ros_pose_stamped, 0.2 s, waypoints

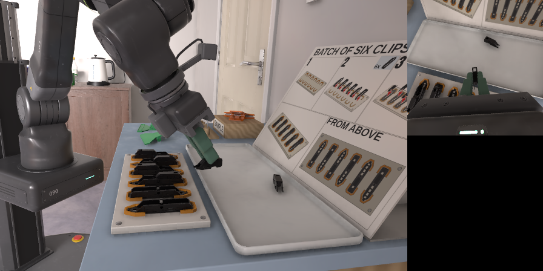R 671 -133 65, 32 48 -82, 84 -55 0, 10. Camera 867 -558 214, -42 87 -24, 89 44 4
pose: {position: {x: 0.6706, y: -0.1332, z: 0.0648}, orientation: {x: -0.838, y: -0.453, z: -0.267, w: 0.145}}
gripper: {position: 0.0104}

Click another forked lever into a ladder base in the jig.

pose: {position: {x: 0.6678, y: -0.1831, z: 0.0689}, orientation: {x: -0.869, y: -0.390, z: -0.277, w: 0.125}}
gripper: {position: 0.0004}
